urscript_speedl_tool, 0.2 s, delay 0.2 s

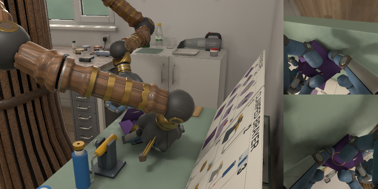R 15 460 815, -23 70 68, -23 -72 66, 16, tips 0 -1 179, 34 0 133, 0 35 132, -34 0 132. L -43 455 986, 19 81 -55, -26 59 77, 20, tips 0 5 181, 34 0 132, 0 -34 132, -34 0 132. Base. Camera 475, -1 35 94, 100 2 0

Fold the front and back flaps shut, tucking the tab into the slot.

speedl(in_tool([0.000, 0.000, 0.000, 0.00, 0.00, 0.00]), a=5) # right
rq_move(235) # right
set_thumb([0.000, 0.000, 0.000]) # right
set_index([0.000, 0.000, 0.000]) # right
set_middle([0.000, 0.000, 0.000]) # right
set_ring([0.000, 0.000, 0.000]) # right
speedl(in_tool([0.000, -0.007, -0.005, 0.00, 0.00, 0.00]), a=5) # left
rq_move(246) # left
set_thumb([0.000, 0.000, 0.000]) # left
set_index([0.000, 0.000, 0.000]) # left
set_middle([0.000, 0.000, 0.000]) # left
set_ring([0.000, 0.000, 0.000]) # left
set_base([0.000, 0.000, 0.00])
